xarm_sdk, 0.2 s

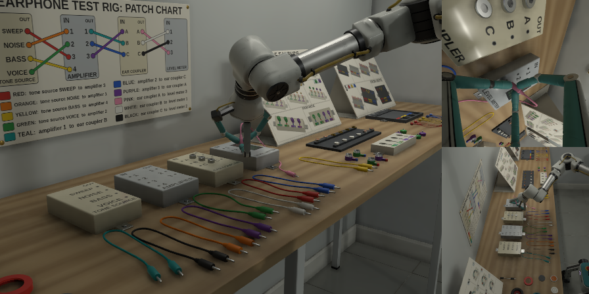R 718 -358 38, 42 -43 -80, 56 -57 60, 10, tips 0 -14 165, 9 5 166, -9 5 166. Base. Camera 68 509 318, 62 -75 -25, -77 -64 0
arm.set_servo_cartesian([718.3, -357.6, 37.7, 142.8, 0.0, 44.4])
arm.set_gripper_position(49)
arm.move_thumb(0.0, -13.7, 165.0)
arm.move_index(8.9, 4.6, 166.1)
arm.move_middle(-9.4, 5.2, 165.9)
base.move(0.0, 0.0, 0.0)

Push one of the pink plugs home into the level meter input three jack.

arm.set_servo_cartesian([712.8, -352.3, 34.2, 142.8, 0.0, 44.4])
arm.set_gripper_position(1)
arm.move_thumb(0.0, -7.6, 162.0)
arm.move_index(-3.9, -1.4, 158.7)
arm.move_middle(4.0, -1.0, 158.6)
base.move(0.0, 0.1, 0.0)
